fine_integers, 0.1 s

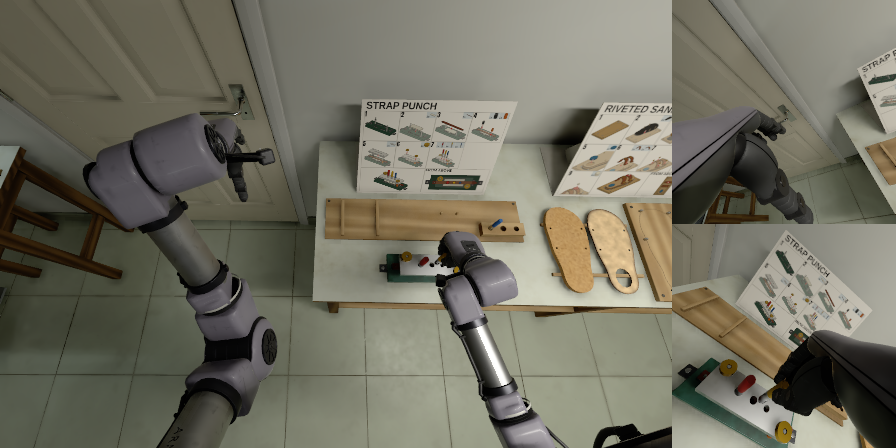R 352 -335 147, 0 0 -100, 97 -26 0, 6, tips 15 35 124, 21 56 126, 5 56 125, -12 42 56, -28 39 51. L 545 86 439, 0 1 -100, -100 1 0, 96, tips 15 12 123, 26 -105 124, 5 -106 125, -16 -106 122, -40 -102 103. Base. Camera 214 -13 918, 35 -9 -93, -24 -97 0
35237,-33500,14651,24908,19079,-27,600,1484,3508,12440,2122,5625,12604,500,5591,12528,-1169,4191,5572,-2754,3922,5118,54484,8616,43861,-22090,22218,95,9600,1503,1196,12309,2592,-10541,12444,500,-10617,12530,-1611,-10632,12169,-3972,-10202,10319,0,0,0

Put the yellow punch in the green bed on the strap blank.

35156,-32863,14327,24918,19166,85,0,1667,4653,12026,2022,4916,12364,500,5127,12300,-1150,4155,5644,-2721,3889,5194,54495,8566,43853,-22089,22223,83,9600,1500,1196,12309,2592,-10541,12444,500,-10617,12530,-1611,-10632,12169,-3972,-10201,10319,17,10,4
